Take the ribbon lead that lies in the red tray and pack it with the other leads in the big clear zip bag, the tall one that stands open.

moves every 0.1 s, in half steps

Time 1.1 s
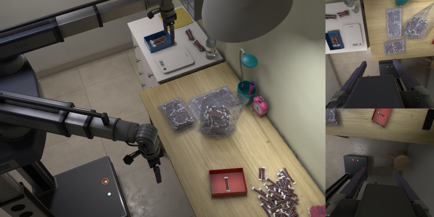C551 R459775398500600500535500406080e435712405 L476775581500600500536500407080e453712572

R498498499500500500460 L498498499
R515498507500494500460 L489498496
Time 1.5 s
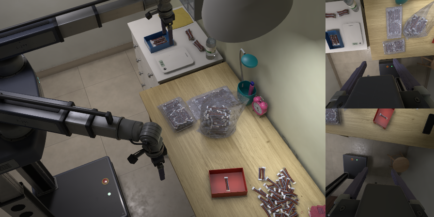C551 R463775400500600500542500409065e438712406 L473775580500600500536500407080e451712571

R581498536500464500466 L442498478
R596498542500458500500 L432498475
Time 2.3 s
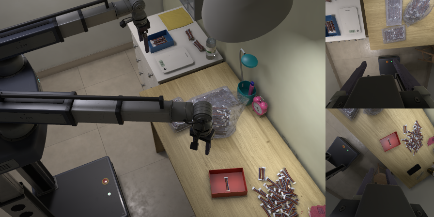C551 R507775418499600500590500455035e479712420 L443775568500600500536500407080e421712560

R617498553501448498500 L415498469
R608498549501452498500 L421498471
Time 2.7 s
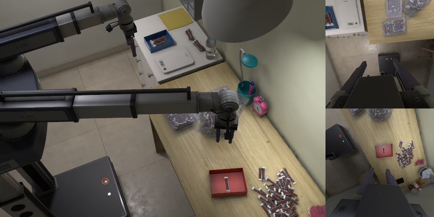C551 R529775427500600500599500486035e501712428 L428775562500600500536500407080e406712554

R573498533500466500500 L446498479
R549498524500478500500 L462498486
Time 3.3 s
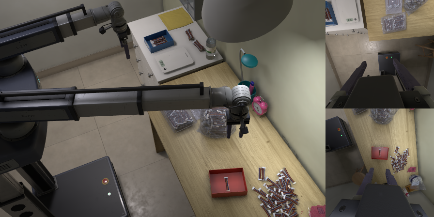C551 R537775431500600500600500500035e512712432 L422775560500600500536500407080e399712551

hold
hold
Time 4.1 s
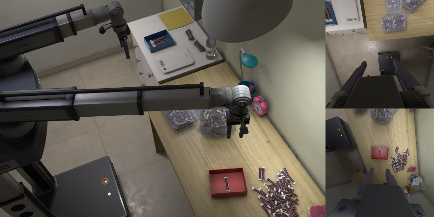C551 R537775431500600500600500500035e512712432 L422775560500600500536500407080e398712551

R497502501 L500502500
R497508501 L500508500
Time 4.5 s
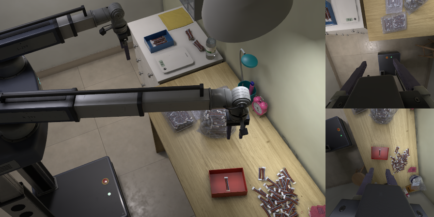C551 R537777431500600500600500500035e512714432 L422777560500600500536500407080e398714551

R500530500e502534501 L497532501e500534500
R498538499e500540500 L499538502e500540500
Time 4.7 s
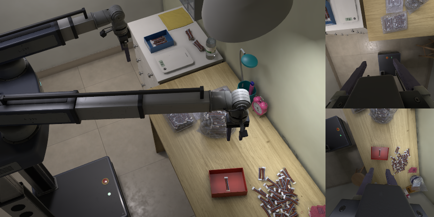C551 R537781431500600500600500500035e512717432 L422781560500600500536500407080e398717551

R497544501e500544500 L498546499e500544500
R497550501e500548500 L498552499e500548500
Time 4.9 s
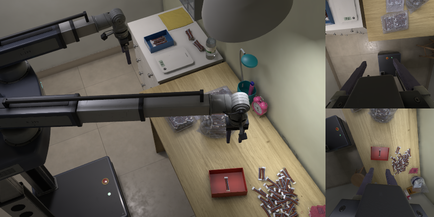C551 R537785431500600500600500500035e512721432 L422785560500600500536500407080e398721551

R497556501e500550500 L498558499e500550500
R498560499e500550500 L500562500e500550500
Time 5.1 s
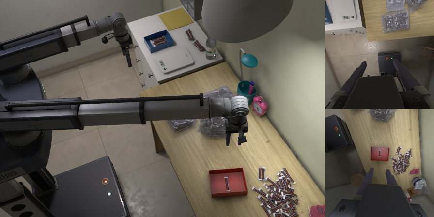C551 R537790431500600500600500500035e512726432 L422790560500600500536500407080e398726551

R498560499e500548500 L500562500e500548500
R498562499e502550501 L497562501e500550500
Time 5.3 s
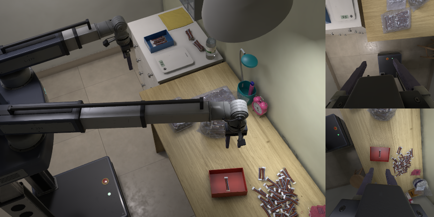C551 R537795431500600500600500500035e512731432 L422795560500600500536500407080e399731551

R500560500e502548501 L497560501e498548499
R499558502e502550501 L497560501e500550500
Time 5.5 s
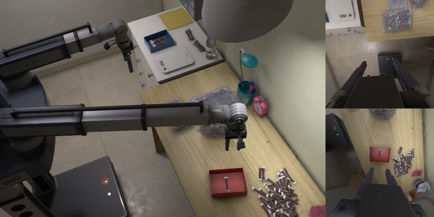C551 R537800431500600500600500500035e512736432 L422800560500600500536500407080e398736551

R497560501e500550500 L498562499e500550500
R497560501e500550500 L498562499e500550500
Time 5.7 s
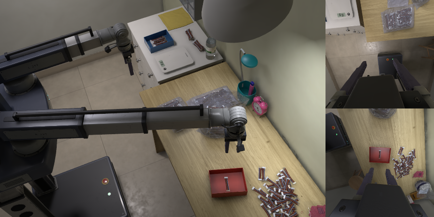C551 R537805431500600500600500500035e512741432 L422805560500600500536500407080e398741551

R498560499e500550500 L498562499e500550500
R498560499e502548501 L499562502e500548500
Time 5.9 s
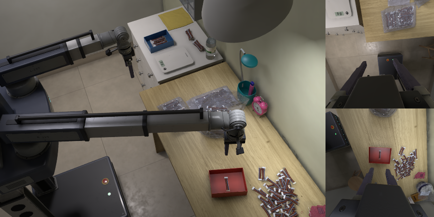C551 R537810431500600500600500500035e512746432 L422810560500600500536500407080e398746551

R498562499e500550500 L499562502e500550500
R498558499e502548501 L497558501e500548500
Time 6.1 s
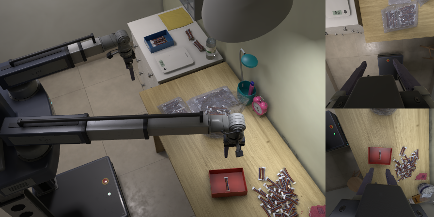C551 R537815431500600500600500500035e512751432 L422815560500600500536500407080e399751551

R500558500e502548501 L498560499e498548499
R499560502e502548501 L498560499e500548500
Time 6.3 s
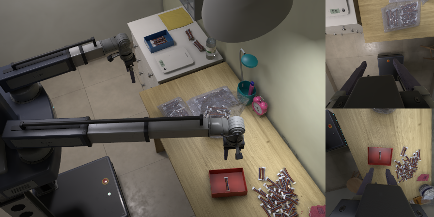C551 R537820431500600500600500500035e512756432 L422820560500600500536500407080e398756551

R499560502e502548501 L500560500e500548500
R497560501e500548500 L498562499e500548500
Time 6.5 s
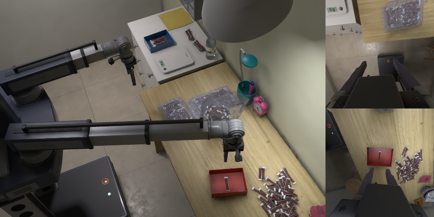C551 R537825431500600500600500500035e512761432 L422825560500600500536500407080e398761551

R498558499e500548500 L498558499e500548500
R498558499e500548500 L498558499e500548500
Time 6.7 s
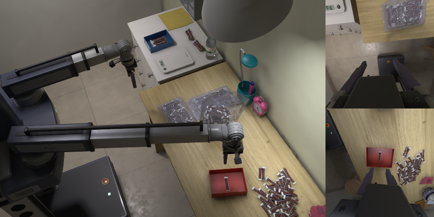C551 R537830431500600500600500500035e512766432 L422830560500600500536500407080e398766551

R498558499e500548500 L499560502e500548500
R497558501e500548500 L499558502e500548500
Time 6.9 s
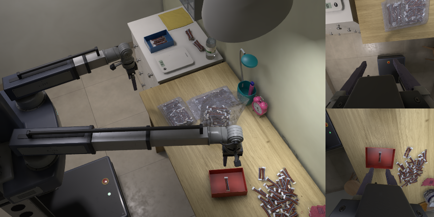C551 R537835431500600500600500500035e512771432 L422835560500600500536500407080e398771551

R497560501e502548501 L497562501e500548500
R500560500e502550501 L498560499e498550499
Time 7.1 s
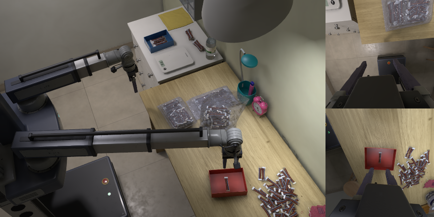C551 R537840431500600500600500500035e512776432 L422840560500600500536500407080e398776551

R500558500e502550501 L498560499e500550500
R500560500e502548501 L500560500e500548500
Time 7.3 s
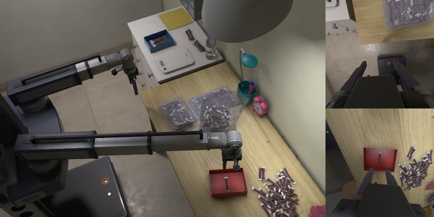C551 R537845431500600500600500500035e512781432 L422845560500600500536500407080e398781551

R497560501e500550500 L498560499e500550500
R497558501e500548500 L497560501e500548500
